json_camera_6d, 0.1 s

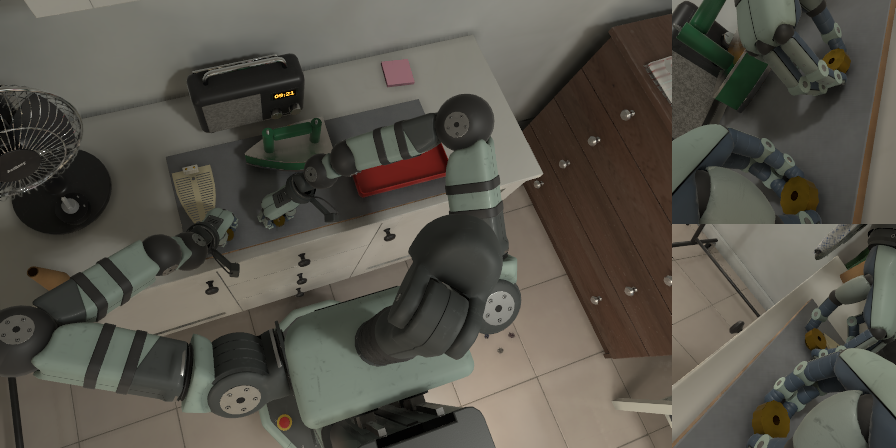R -130 -9 1044, -8 32 94, -94 28 -18, 20, tips 13 23 104, 20 56 105, 5 55 105, -9 36 47. L -245 23 1017, -9 32 94, -29 90 -33, 20, tips 13 -22 104, 21 -56 106, 5 -54 104, -9 -36 47. Base. Camera 1016, 10 -32 -94
{"right": {"position": [-0.130, -0.009, 1.044], "rotation": [0.325, 0.904, -0.277, -0.942, 0.283, -0.178], "gripper": 0.020, "thumb": [0.013, 0.023, 0.104], "index": [0.020, 0.056, 0.105], "middle": [0.005, 0.055, 0.105], "ring": [-0.009, 0.036, 0.047]}, "left": {"position": [-0.245, 0.023, 1.017], "rotation": [0.953, 0.303, -0.009, -0.288, 0.897, -0.335], "gripper": 0.020, "thumb": [0.013, -0.022, 0.104], "index": [0.021, -0.056, 0.106], "middle": [0.005, -0.054, 0.104], "ring": [-0.009, -0.036, 0.047]}, "base": [0.000, 0.000, 0.000]}

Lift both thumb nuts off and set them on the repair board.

{"right": {"position": [-0.130, -0.008, 1.046], "rotation": [0.325, 0.905, -0.276, -0.942, 0.285, -0.176], "gripper": 0.005, "thumb": [0.014, 0.031, 0.102], "index": [0.019, 0.052, 0.104], "middle": [0.005, 0.051, 0.103], "ring": [-0.009, 0.036, 0.047]}, "left": {"position": [-0.245, 0.024, 1.019], "rotation": [0.953, 0.302, -0.009, -0.288, 0.898, -0.334], "gripper": 0.005, "thumb": [0.013, -0.032, 0.102], "index": [0.019, -0.048, 0.104], "middle": [0.006, -0.052, 0.104], "ring": [-0.009, -0.036, 0.048]}, "base": [0.000, 0.000, 0.000]}
